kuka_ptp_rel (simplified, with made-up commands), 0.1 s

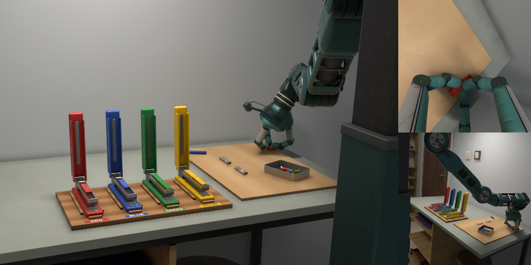R joints 25 43 52 34 -99 41, 632 -169 20, 43 -7 -90, 30 -93 22, 7, tips 0 -15 137, 4 2 136, -14 8 137. Torso joints 631. Base. Camera -759 659 473, 89 -38 -25, -39 -92 3

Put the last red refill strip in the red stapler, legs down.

PTP_REL {A1 -0.01, A2 0.03, A3 1.49, A4 0.18, A5 -1.26, A6 0.89}
GRIP(5.1)
